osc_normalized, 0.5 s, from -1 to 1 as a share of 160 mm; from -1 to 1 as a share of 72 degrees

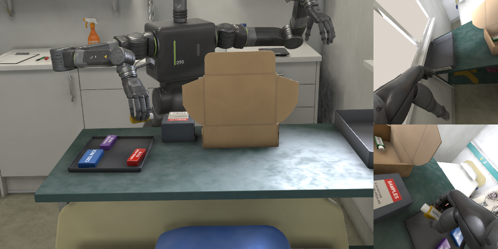R 442 -369 114, 0 0 -100, 100 4 0, 25, tips 16 27 125, 21 67 125, 4 66 126, -12 65 122, -28 63 110. L 421 432 300, 0 0 -100, -100 0 0, 96, tips 15 12 123, 21 -106 124, 4 -106 125, -13 -107 122, -28 -104 102. Base. Camera 2007 -948 628, -85 41 -32, 45 89 -4

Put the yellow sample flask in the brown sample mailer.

[0.110, 0.622, 0.035, -0.003, 0.001, -0.214, 0.79, 0.000, 0.000, 0.000, 0.000, 0.000, 0.000, 0.000, 0.000, 0.000, 0.000, 0.000, 0.000, 0.000, 0.000, 0.000, 0.003, 0.002, -0.002, 0.000, 0.000, 0.000, -1.00, 0.000, 0.000, 0.000, 0.000, 0.000, 0.000, 0.000, 0.000, 0.000, 0.000, 0.000, 0.000, 0.000, 0.000, 0.000, 0.000, 0.000, 0.000]
